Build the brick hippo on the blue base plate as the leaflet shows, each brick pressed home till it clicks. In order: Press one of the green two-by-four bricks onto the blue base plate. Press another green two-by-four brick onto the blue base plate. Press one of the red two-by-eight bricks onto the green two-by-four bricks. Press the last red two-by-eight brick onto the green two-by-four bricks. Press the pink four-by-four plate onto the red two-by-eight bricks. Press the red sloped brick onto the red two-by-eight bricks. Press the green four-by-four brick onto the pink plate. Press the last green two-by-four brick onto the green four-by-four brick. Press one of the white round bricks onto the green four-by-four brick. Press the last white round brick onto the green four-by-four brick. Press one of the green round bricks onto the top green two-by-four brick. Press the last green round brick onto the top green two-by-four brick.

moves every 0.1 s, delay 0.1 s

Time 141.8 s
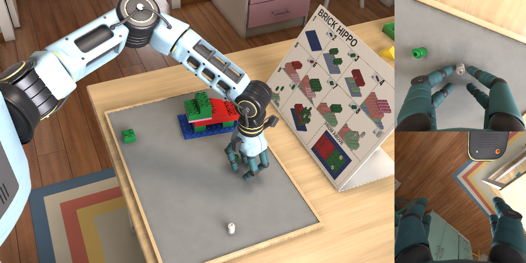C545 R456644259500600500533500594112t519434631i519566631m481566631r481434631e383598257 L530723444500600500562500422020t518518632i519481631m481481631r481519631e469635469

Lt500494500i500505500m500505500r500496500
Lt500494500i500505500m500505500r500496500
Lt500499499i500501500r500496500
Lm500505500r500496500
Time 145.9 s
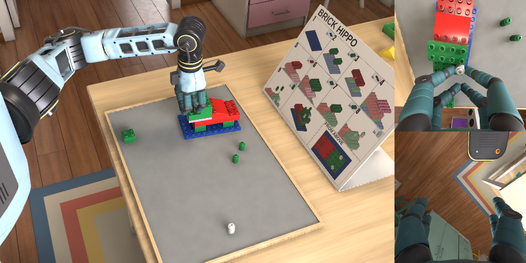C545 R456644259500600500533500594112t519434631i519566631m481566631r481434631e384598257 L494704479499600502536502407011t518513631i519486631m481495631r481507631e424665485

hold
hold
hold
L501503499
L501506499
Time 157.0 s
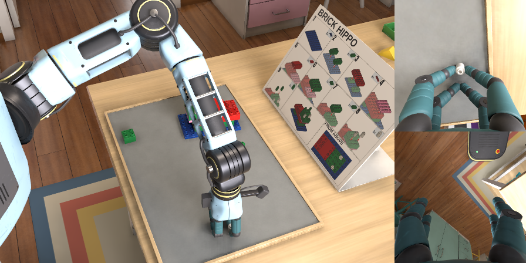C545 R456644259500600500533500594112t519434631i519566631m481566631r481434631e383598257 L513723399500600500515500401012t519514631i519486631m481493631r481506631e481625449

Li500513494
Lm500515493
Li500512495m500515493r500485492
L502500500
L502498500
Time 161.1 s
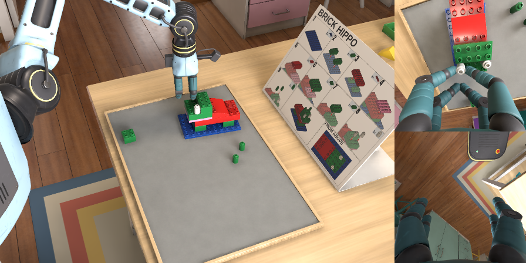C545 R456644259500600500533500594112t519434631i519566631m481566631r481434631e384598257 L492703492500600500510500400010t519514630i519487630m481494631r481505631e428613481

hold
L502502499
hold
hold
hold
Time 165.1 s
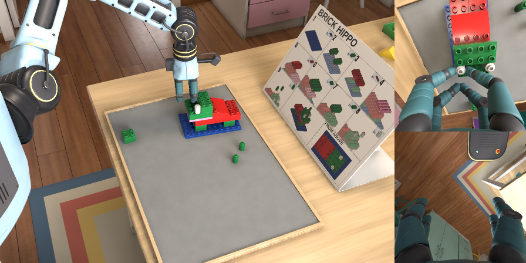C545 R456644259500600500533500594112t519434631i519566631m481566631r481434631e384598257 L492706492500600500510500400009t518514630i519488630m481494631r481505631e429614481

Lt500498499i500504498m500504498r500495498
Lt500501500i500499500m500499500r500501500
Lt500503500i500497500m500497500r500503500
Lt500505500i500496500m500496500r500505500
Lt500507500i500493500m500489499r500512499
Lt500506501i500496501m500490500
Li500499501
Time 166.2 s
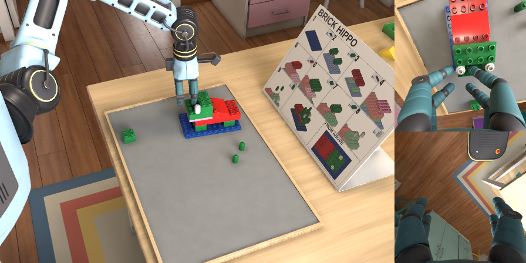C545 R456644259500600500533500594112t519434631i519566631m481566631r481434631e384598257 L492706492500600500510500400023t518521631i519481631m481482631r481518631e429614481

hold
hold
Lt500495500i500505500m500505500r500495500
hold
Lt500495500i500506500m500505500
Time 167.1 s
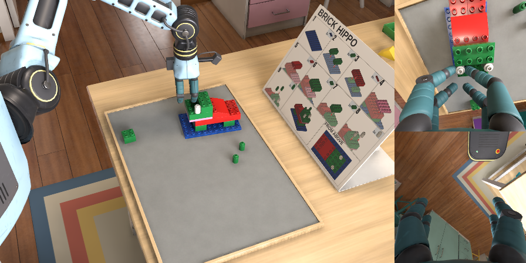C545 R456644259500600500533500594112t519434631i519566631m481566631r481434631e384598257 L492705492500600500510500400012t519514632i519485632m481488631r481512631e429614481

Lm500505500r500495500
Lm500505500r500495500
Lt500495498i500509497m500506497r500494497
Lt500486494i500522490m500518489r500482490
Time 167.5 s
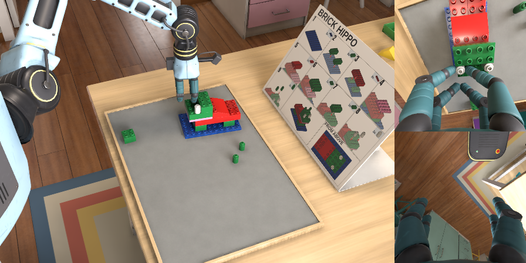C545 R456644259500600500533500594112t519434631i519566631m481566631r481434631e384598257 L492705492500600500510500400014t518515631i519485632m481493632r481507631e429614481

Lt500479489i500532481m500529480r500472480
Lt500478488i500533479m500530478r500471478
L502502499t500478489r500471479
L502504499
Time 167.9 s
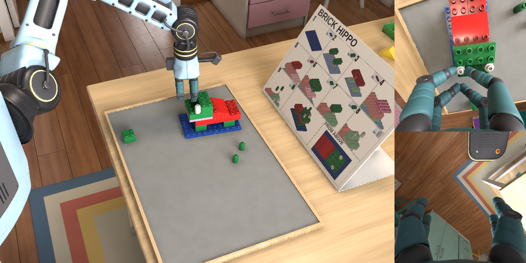C545 R456644259500600500533500594112t519434631i519566631m481566631r481434631e384598257 L492706492500600500510500400008t518513630i519488631m481495630r481505630e429614481

L501506500t500479490m500529479r500472480
L501507500
L502507500
L502506500
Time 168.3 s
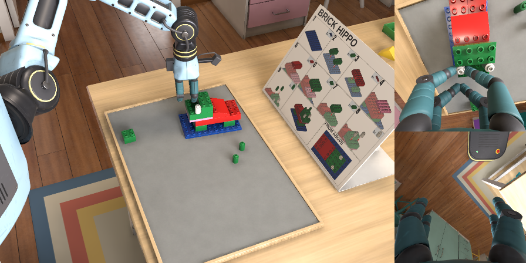C545 R456644259500600500533500594112t519434631i519566631m481566631r481434631e384598257 L492706492501600500510500400008t518513630i519488631m481495630r481505630e429614481

L502503500
L502500500
hold
L501500500
L501500499
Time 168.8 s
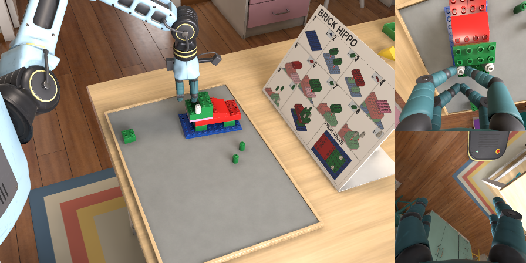C545 R456644259500600500533500594112t519434631i519566631m481566631r481434631e384598257 L492706492500600500510500400008t518513630i519488631m481495630r481505630e429614481

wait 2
Lt500484492i500525486m500523485r500478486
Lt500494498i500509496m500508496r500492496
L501499500t500501500i500499500m500499500r500501500
L502496499t500503500i500497500m500497500r500503500
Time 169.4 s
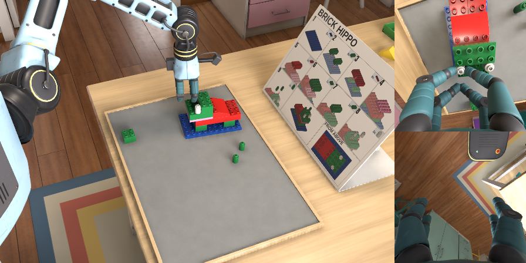C545 R456644259500600500533500594112t519434631i519566631m481566631r481434631e384598257 L492706492500600500510500400009t518513630i519487631m481495630r481505630e429614481

L505484495t500505500i500496500m500495500r500505500
L509472488500501500500t500508500i500493499m500488500r500512500
L519474473500503500500t500506501i500494500m500488501
L530485458500505500500t500502501i500496500r500509501
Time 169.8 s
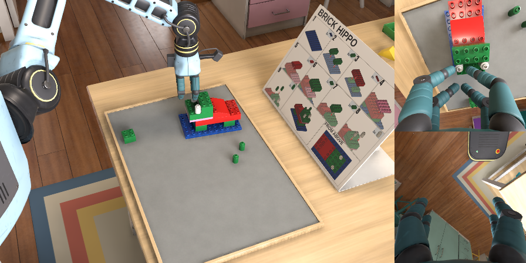C545 R456644260500600500533500594112t519434631i519566631m481566631r481434631e384598257 L493701491500600500510500400019t518519630i519483631m481489630r481511630e428612481

L538498448500507500500r500505501
L541507445500508501500
L541511445500509500500
L540514445500509500500m500499500
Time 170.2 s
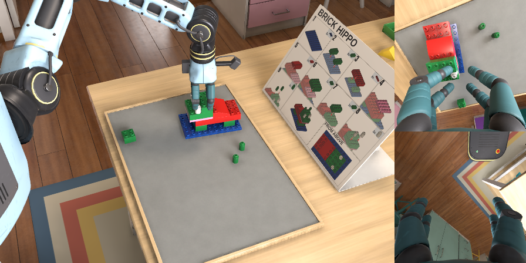C545 R456644259500600500533500594112t519434631i519566631m481566631r481434631e384598257 L504697475500600501502501400025t518521631i519479631m481480631r481520631e436616481

L539521447499509499500
L536530453499508499500e527564503
L527538467
L517538482500504499500
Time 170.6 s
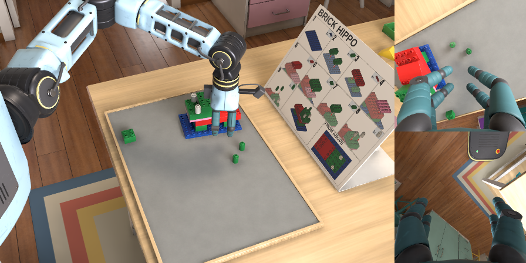C545 R456644259500600500533500594112t519434631i519566631m481566631r481434631e383598257 L516703457499600500492500400025t518521631i519479631m481480631r481520631e449635482

L509527492
hold
L504505498
hold
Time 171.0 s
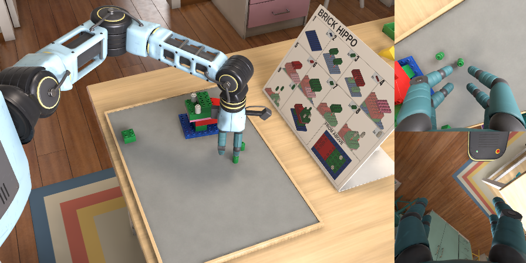C545 R456644259500600500533500594112t519434631i519566631m481566631r481434631e383598257 L520713453500600500489500401025t518521631i519479631m481479631r481520631e452649481

hold
hold
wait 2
L503502498
hold
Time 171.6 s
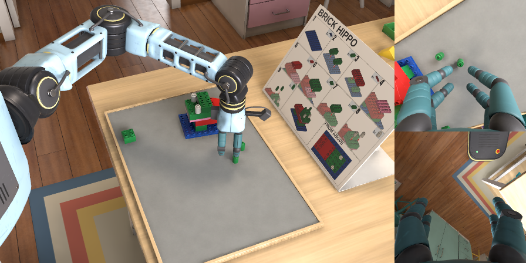C545 R456644259500600500533500594112t519434631i519566631m481566631r481434631e383598257 L520713453500600500489500401025t518521631i519479631m481479631r481520631e452649481

hold
hold
L504508499
L504516500
L504522500
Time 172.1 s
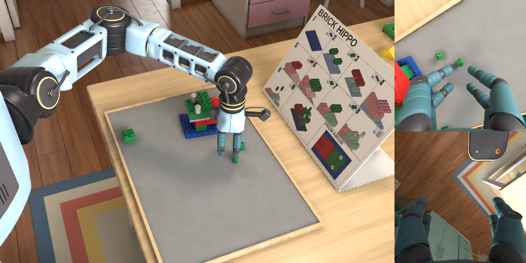C545 R456644259500600500533500594112t519434631i519566631m481566631r481434631e383598257 L519714453500600500489500401025t518521631i519479631m481479631r481520631e452649481

L504522500
L504518499
L503514498
L503509499
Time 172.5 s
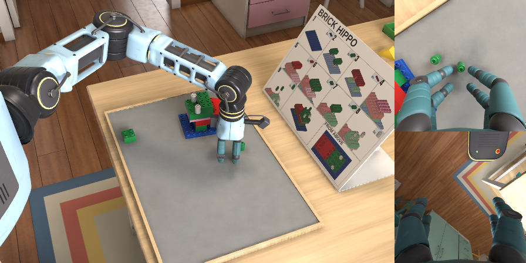C545 R456644259500600500533500594112t519434631i519566631m481566631r481434631e383598257 L519721453500600500489500401025t518521631i519479631m481479631r481520631e452652480

hold
hold
hold
Lt500495500i500504500m500506500r500495500
hold
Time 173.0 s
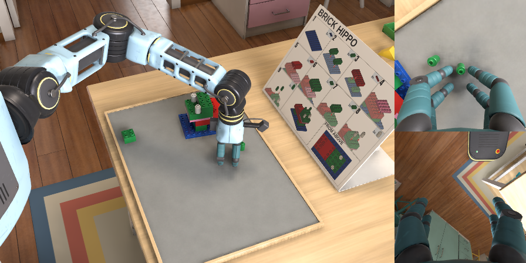C545 R456644259500600500533500594112t519434631i519566631m481566631r481434631e383598257 L519723453500600500489500401025t518521631i519479631m481479631r481520631e452653480

Lt500495500i500504500r500495500
Lt500495500i500504500m500506500r500495500
Lt500495500i500504500m500506500r500495500
Lt500495500i500504500m500506500r500495500
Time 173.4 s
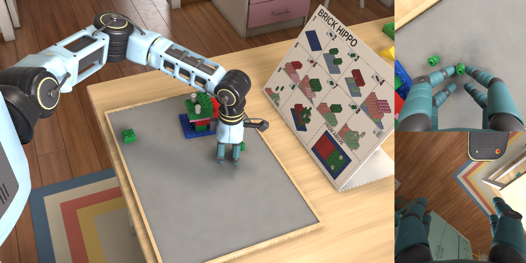C545 R456644259500600500533500594112t519434631i519566631m481566631r481434631e383598257 L519723453500600500489500401015t518515631i519483631m481486631r481515631e452653480

Lt500499500i500499500m500506500r500495500
Lm500506500r500495500
Lm500505500r500495500
Lt500498499i500502499m500501499r500499499
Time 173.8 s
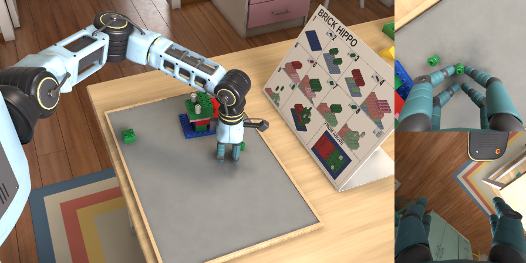C545 R456644259500600500533500594112t519434631i519566631m481566631r481434631e383598257 L519723453500600500489500401014t518513632i519483631m481493631r481509631e452653480

Lt500491496i500513496m500511494r500490495
Lt500484492i500523490m500521487r500480488
Lt500481490i500529485m500526483r500474483
L504498499r500475484
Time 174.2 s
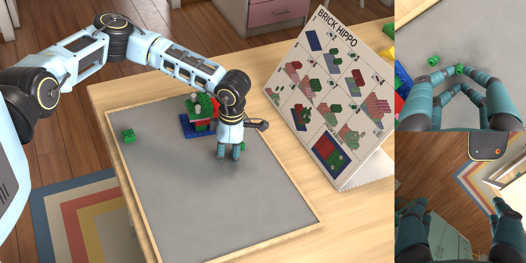C545 R456644259500600500533500594112t519434631i519566631m481566631r481434631e383598257 L519723453500600500489500401010t518511630i519484631m481495630r481507630e452653480

L504493499t500483492
L504480499
L502467500
L498455508499501500500
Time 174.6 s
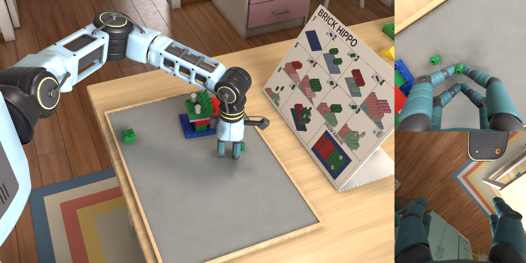C545 R456644259500600500533500594112t519434631i519566631m481566631r481434631e383598257 L519720453501600500489501401009t518510630i519485631m481496630r481506630e452651481

L491450519499502501500
L482455533500502501500
L475464545500502501500
L471474553500502501500
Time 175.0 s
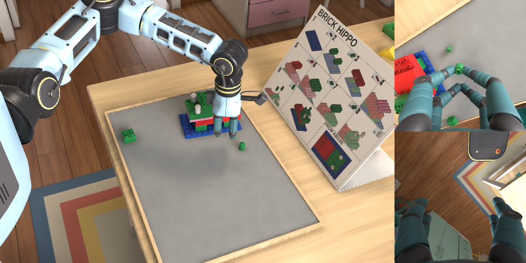C545 R456644259500600500533500594112t519434631i519566631m481566631r481434631e383598257 L516704459501600500487500401009t518510630i519485631m481496630r481506630e448631482

L471481556500503501500
L475493548
L481502536
L489506521
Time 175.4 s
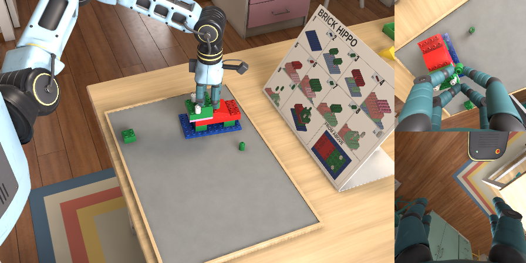C545 R456644259500600500533500594112t519434631i519566631m481566631r481434631e384598257 L506696477500600500484500401009t518510630i519485631m481496630r481506630e437616481

Lt500486494i500525488m500521487r500479488
Lt500491497i500517493m500514493r500486493
Lt500494498i500514495m500510495r500490495
hold
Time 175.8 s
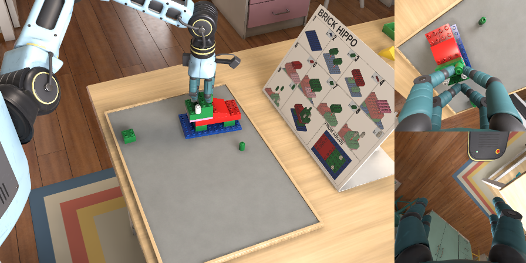C545 R456644259500600500533500594112t519434631i519566631m481566631r481434631e384598257 L503698483500600500484500401009t518510630i519485631m481496630r481506630e435615481

Lt500492497r500489495
hold
L503501499
hold
L503500499
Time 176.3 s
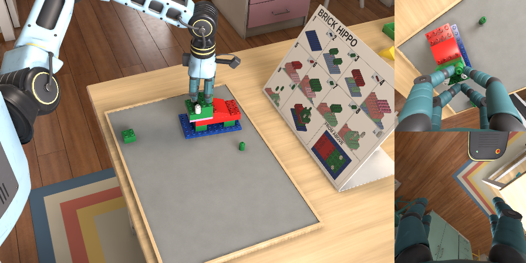C545 R456644259500600500533500594112t519434631i519566631m481566631r481434631e384598257 L503698483500600500484500401010t518511631i519484631m481495630r481507630e435615481

hold
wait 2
L502503499
L502505500
L501506500
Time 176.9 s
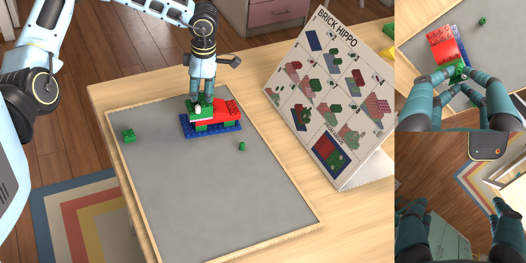C545 R456644259500600500533500594112t519434631i519566631m481566631r481434631e384598257 L503697483500600500484500401010t518511631i519484631m481495630r481507630e435615481

L501506500
L501505499
L502505499
hold
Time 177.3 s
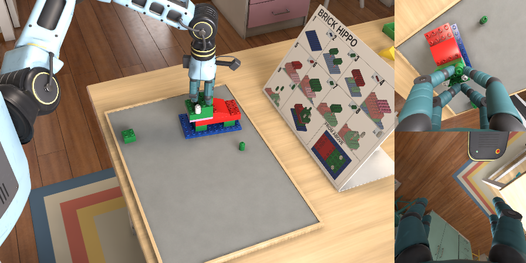C545 R456644259500600500533500594112t519434631i519566631m481566631r481434631e384598257 L503699483500600500484500401010t518511631i519484631m481495630r481507630e435616481

hold
hold
Li500516493m500512494r500487494
L502502498t501491496i500517492m500513493r500486493
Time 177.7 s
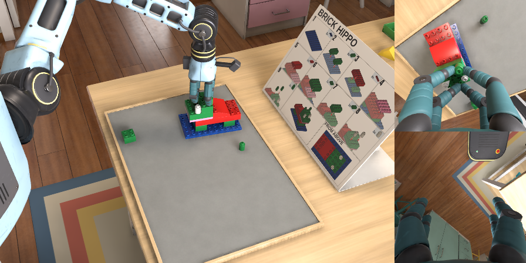C545 R456644259500600500533500594112t519434631i519566631m481566631r481434631e384598257 L503700483500600500484500401010t518511631i519484631m481495630r481507630e435616481

hold
L502503499m500514493
L502504499
L502506499
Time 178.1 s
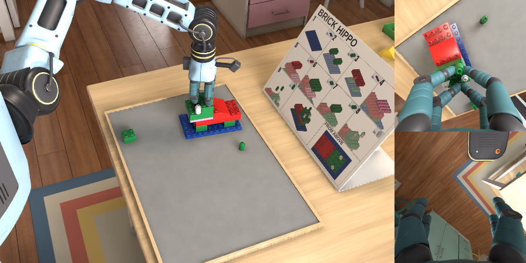C545 R456644259500600500533500594112t519434631i519566631m481566631r481434631e384598257 L503700483500600500484500401010t519511631i519485630m481496630r481507630e435616481

L502508499t500489496i500517493m500515492r500485492
L502508500t500487495i500521491m500518490r500481490
L502507500t500485493i500524488m500521487r500478487
L502506499t500483492i500527486m500524484r500475485
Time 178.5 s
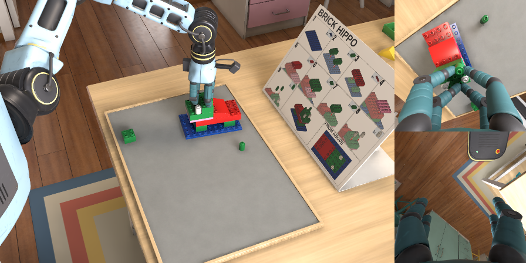C545 R456644259500600500533500594112t519434631i519566631m481566631r481434631e384598257 L503701483500600500484500401009t519511631i519485630m481496630r481506630e436617481

L502502499t500481490i500530483m500527481r500473482
L502500499t500479490i500533481m500529479r500471480
L502499500
hold
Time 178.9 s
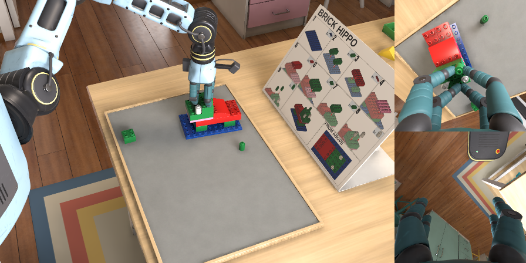C545 R456644259500600500533500594112t519434631i519566631m481566631r481434631e384598257 L503701483500600500484500401008t519510630i519485630m481496630r481506630e436617481

Lt500481491i500530483m500526482r500474483
Lt500487495i500521490m500518490r500482490
Lt500491496i500516493m500513493r500487493
hold
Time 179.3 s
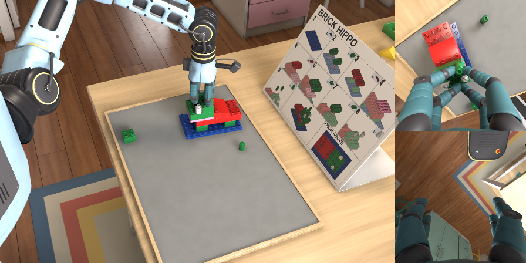C545 R456644259500600500533500594112t519434631i519566631m481566631r481434631e384598257 L503701483500600500484500401009t519511631i519485630m481496630r481506630e436617481

hold
L502500499t500495498i500508497m500507497r500493497
L502499499t500499500i500500499m500501500r500499500
Lt500502500i500498500m500498500r500502500
L503496498t500504500i500496500m500496500r500504500
L509483493500501500500t500509500i500492500m500487500r500511500
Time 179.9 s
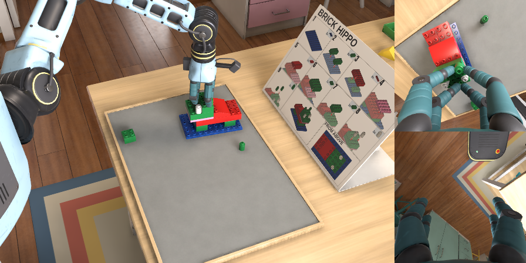C545 R456644259500600500533500594112t519434631i519566631m481566631r481434631e384598257 L503700483500600500484500401014t519513631i519483630m481494631r481508631e436617481

L519472485i500492500m500487500r500511500
L536479472500502500500t500505500i500495500
L550498460500504500500i500501500m500494500
L556525456500505500500i500504501
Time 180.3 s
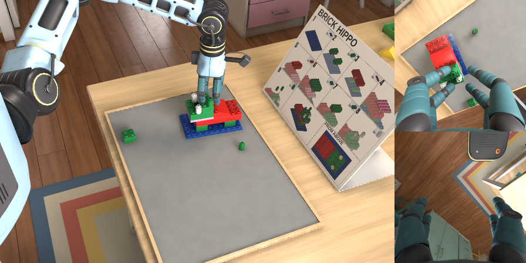C545 R456644259500600500533500594112t519434631i519566631m481566631r481434631e384598257 L510693477500600500482500402029t519521631i519476631m481482631r481519631e438617481

L551545462500505499500e536581503
L534555476
L520553487499502498500i500501500
L511536494r500501501
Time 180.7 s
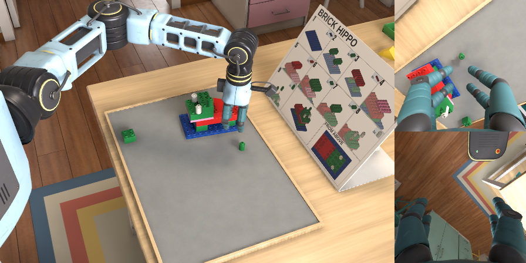C545 R457644259500600500533500594112t519434631i519566631m481566631r481434631e383598257 L524707466499600499478499403025t519521631i519479631m481479631r481520631e451645481

hold
L506507498501501499500
hold
L506502499
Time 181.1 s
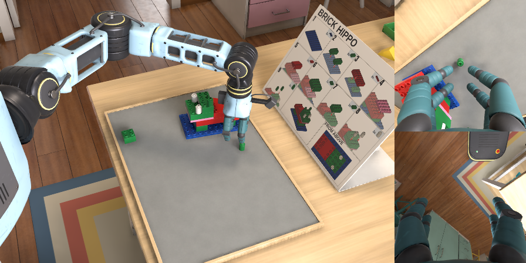C545 R456644259500600500533500594112t519434631i519566631m481566631r481434631e383598257 L524713465501600499476500403025t519521631i519480631m481479631r481521631e452652481

L506503499
L506509499501500501500
L505517499
L505522499
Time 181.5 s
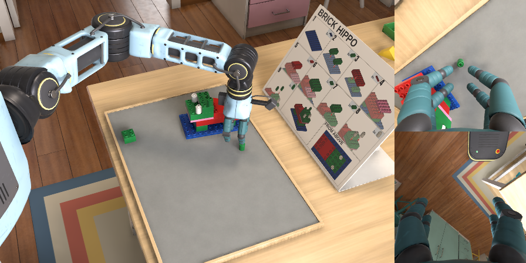C545 R456644259500600500533500594112t519434631i519566631m481566631r481434631e383598257 L524715465500600500476500403025t519521631i519480631m481479631r481521631e452653480

L505523500
L504519500
L504515500
L504509500
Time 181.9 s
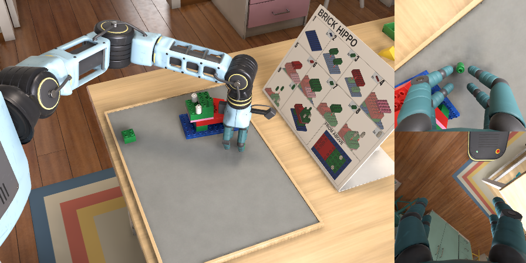C545 R456644259500600500533500594112t519434631i519566631m481566631r481434631e383598257 L525722465500600500476500403025t519521631i519480631m481479631r481521631e453657479

hold
hold
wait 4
L503502500
hold
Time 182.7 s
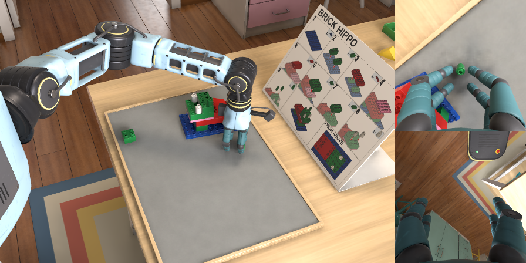C545 R456644259500600500533500594112t519434631i519566631m481566631r481434631e383598257 L525723465500600500476500403025t519521631i519480631m481479631r481521631e453658479

hold
hold
Lt500495500i500505500m500504500r500494500
hold
Lt500495500i500505500r500494500
